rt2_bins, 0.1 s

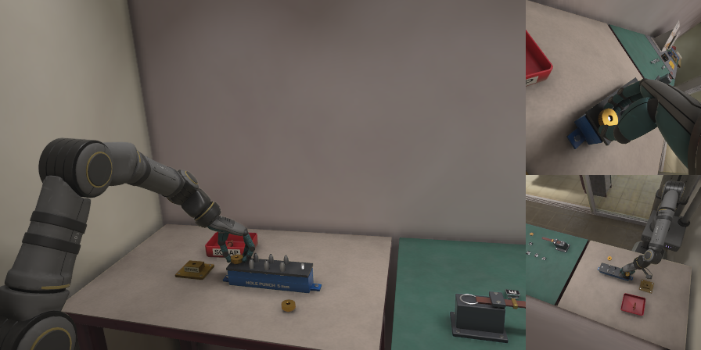R 542 -69 63, 1 0 -100, 39 -92 0, 22, tips 10 21 104, 21 54 105, 6 57 105. Camera -260 -556 534, 86 43 -28, 42 -90 -8

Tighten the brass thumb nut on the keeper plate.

0 128 128 128 128 128 128 234 125 123 130 129 130 129 128 131 129
